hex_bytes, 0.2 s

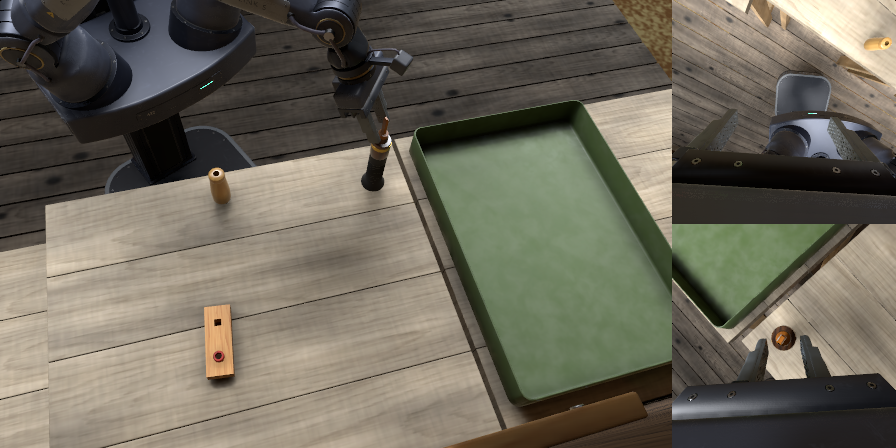R 119 731 590, 39 91 -16, -38 0 -92, 39. L -39 548 803, 0 100 0, -77 0 -64, 110. Base. Camera 904, 5 88 47, 100 -6 0

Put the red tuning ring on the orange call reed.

70293E7677F58078099F17F38027FC800800800000800800800
